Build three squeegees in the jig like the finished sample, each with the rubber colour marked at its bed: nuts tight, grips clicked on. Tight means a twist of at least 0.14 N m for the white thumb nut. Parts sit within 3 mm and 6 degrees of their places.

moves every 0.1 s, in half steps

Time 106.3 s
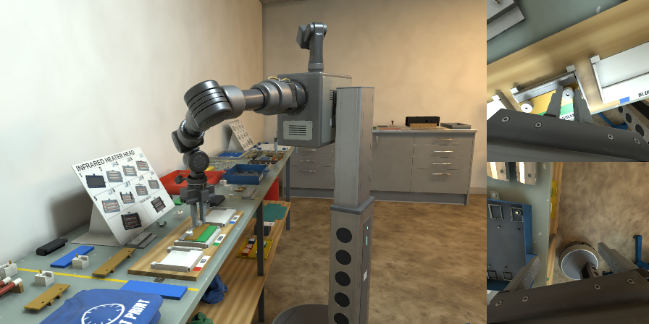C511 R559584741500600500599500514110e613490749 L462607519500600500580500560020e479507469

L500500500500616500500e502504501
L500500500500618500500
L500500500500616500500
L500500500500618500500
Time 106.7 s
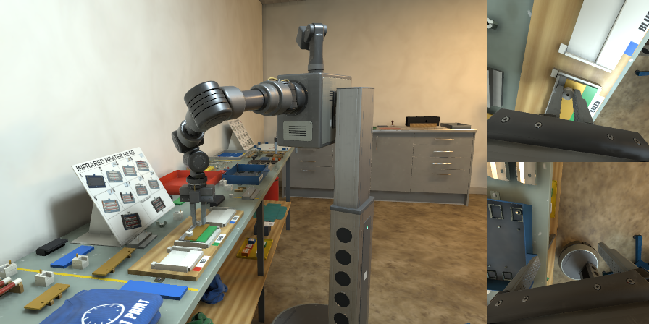C511 R559584741500600500599500514110e613491749 L462607519500600500598500481020e480507469

L500500500500614500500
L500500500500596500500
L500500500500572500515
L500500500500520500509
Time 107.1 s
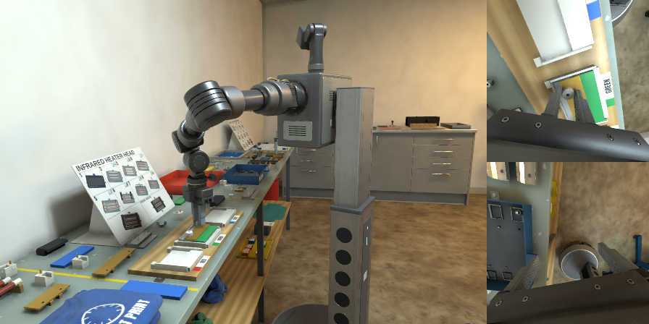C511 R559584741500600500599500514110e613491749 L462607519500600500569500428032e479507469

L500500500500468500500
L500500500500424500500
L500500500500400500500
L500500500500390500500
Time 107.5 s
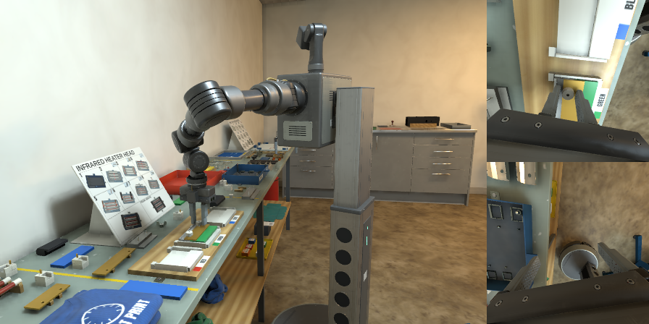C511 R559584741500600500599500514110e613491749 L462607519500600500597500476029e479507469

L500500500500388500500
L500500500500388500500
L500500500500388500500
L501500498500388500500
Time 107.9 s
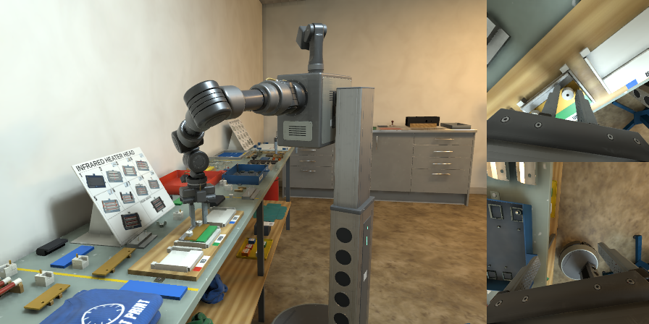C511 R559584741500600500599500514110e613491749 L462607519500600500585500552029e479507469

L501500498500386500500e502500501
L500500500500388500500
L500500500500388500500
L500500500498388499500
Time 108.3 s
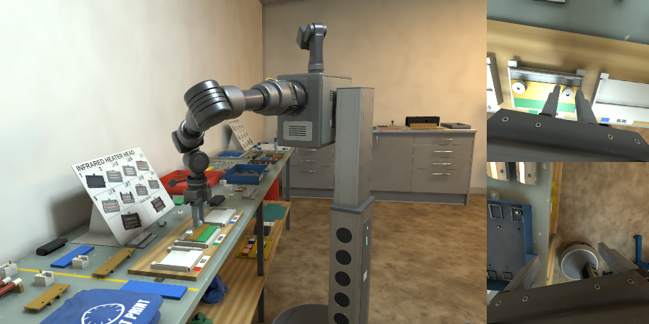C511 R559584741500600500599500514110e613491749 L462607518500600500521500598029e479507469

L500500500498388499500e498500504
L500500500499390502500e501502503
L500500500499388502500
L500500500500388500500
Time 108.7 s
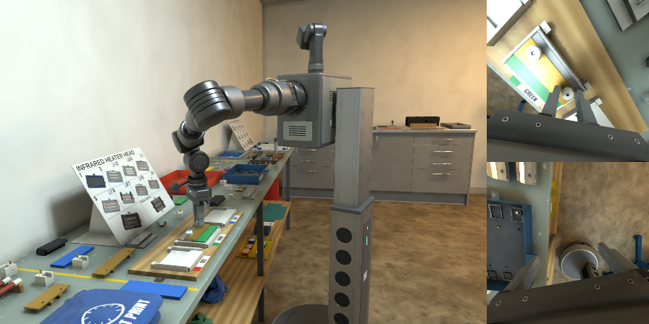C511 R559584741500600500599500514110e613491749 L462607519500600500445500583029e479507469

L500498500500386500500
L500500500500386500500
L502500501500388500500
L500500500500388500500
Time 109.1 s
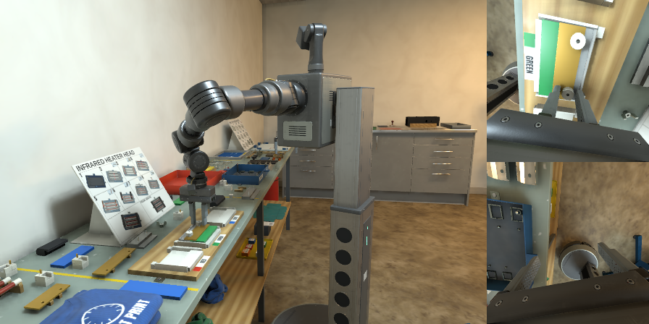C511 R559584741500600500599500514110e613491749 L462607519500600500402500518029e479507469

L500500500500388500500e502500501
L500500500500388500500
L500500500500388500500
L500500500500386500500e502500501
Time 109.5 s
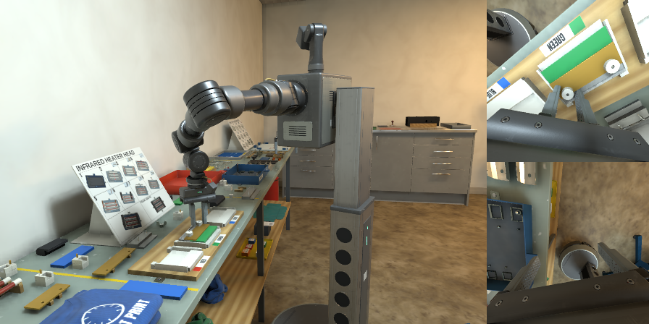C511 R559584741500600500599500514110e613491749 L462607519500600500419500442029e479507469

L500500500500388500500
L500498500500388500500
L500500500500394500486
L500500500500426500500
